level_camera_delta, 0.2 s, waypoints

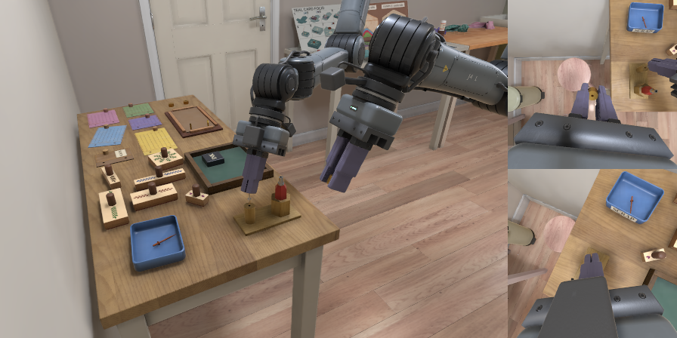R -18 372 572, -26 86 -45, -87 0 49, 1. L 116 284 452, -40 89 -22, -27 11 96, 17. Base. Camera 463, -1 50 87, 100 3 0

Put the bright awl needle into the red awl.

R502475501500500500499 L500500500500500500483 B500500500
